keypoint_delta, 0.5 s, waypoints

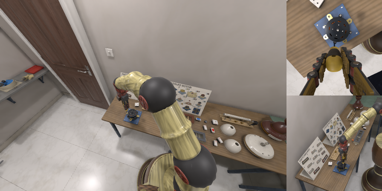R -158 718 479, 0 100 0, 67 0 -74, 31. Base. Camera 958, 0 77 64, 100 0 0

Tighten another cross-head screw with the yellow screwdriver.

R500505500501500487499500512 B500500500
